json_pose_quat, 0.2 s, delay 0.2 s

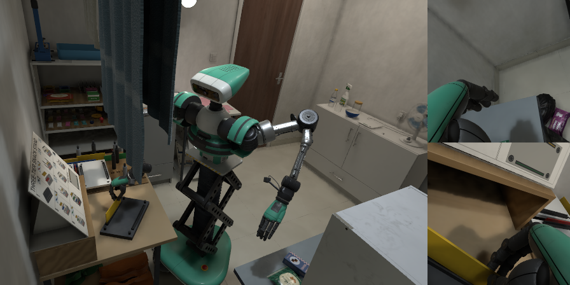R 494 -166 79, 11 -1 -99, 57 -82 8, 0, tips 15 41 124, 24 55 125, 6 54 125, -10 42 56, -22 42 51. L 172 482 151, -5 0 -100, -100 -1 5, 96, tips 15 12 123, 21 -106 124, 4 -106 125, -13 -107 122, -28 -104 102. Base. Camera 1067 786 1014, -71 -52 -47, -64 76 13
{"right": {"position": [0.494, -0.166, 0.079], "rotation": [0.024, 0.951, 0.302, 0.052], "gripper": 0.000, "thumb": [0.015, 0.041, 0.124], "index": [0.024, 0.055, 0.125], "middle": [0.006, 0.054, 0.125], "ring": [-0.010, 0.042, 0.056], "little": [-0.022, 0.042, 0.051]}, "left": {"position": [0.172, 0.482, 0.151], "rotation": [0.017, 0.711, -0.702, -0.015], "gripper": 0.096, "thumb": [0.015, 0.012, 0.123], "index": [0.021, -0.106, 0.124], "middle": [0.004, -0.106, 0.125], "ring": [-0.013, -0.107, 0.122], "little": [-0.028, -0.104, 0.102]}, "base": [0.000, 0.000, 0.000]}

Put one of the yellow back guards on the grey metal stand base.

{"right": {"position": [0.497, -0.165, 0.073], "rotation": [0.035, 0.952, 0.304, 0.018], "thumb": [0.016, 0.055, 0.119], "index": [0.022, 0.048, 0.123], "middle": [0.006, 0.048, 0.122], "little": [-0.021, 0.041, 0.052]}, "left": {"position": [0.171, 0.482, 0.151]}}
